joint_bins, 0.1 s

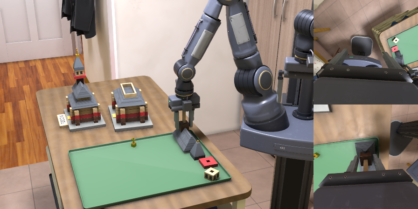R joints 37 0 -36 134 -13 28 87, 124 -448 68, 0 0 -100, -50 87 0, 44. L joints -48 30 -1 79 -13 86 50, 373 -58 319, 0 0 -100, 0 -100 0, 110. Torso joints 578. Base. Camera 1584 -170 838, -88 -23 -42, -25 97 -1

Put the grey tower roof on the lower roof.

128 128 128 128 128 128 128 45 128 128 128 128 128 128 128 255 128 128 128 128
